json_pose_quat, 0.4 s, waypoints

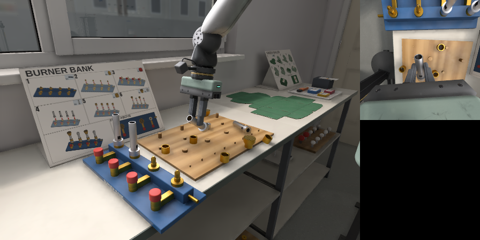R 388 -374 129, 15 8 -99, 46 -89 -1, 19. Base. Camera 655 156 358, -35 -86 -36, -93 37 1
{"arm": {"position": [0.388, -0.374, 0.129], "rotation": [0.023, -0.968, -0.235, -0.083], "gripper": 0.019}, "base": [0.000, 0.000, 0.000]}

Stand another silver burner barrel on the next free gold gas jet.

{"arm": {"position": [0.475, -0.337, 0.148], "rotation": [0.130, -0.875, -0.321, -0.339], "gripper": 0.000}}
